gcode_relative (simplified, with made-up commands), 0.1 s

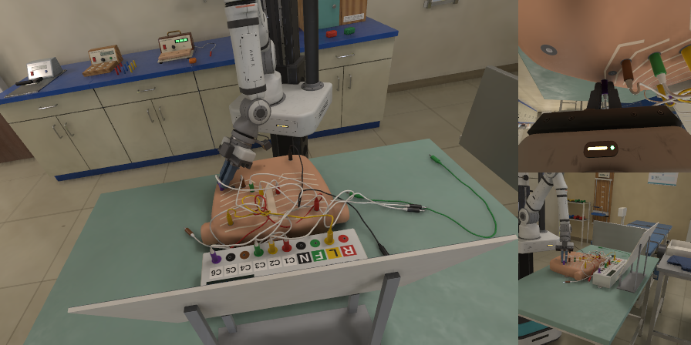R 503 62 862, 56 -31 -76, 49 87 0, 11. Base. Camera 992 486 1374, -67 -41 -62, -42 90 -14

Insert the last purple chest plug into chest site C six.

G91 G1 X0.0 Y0.0 Z0.0 A0.0 B0.0 C0.0 S23.2
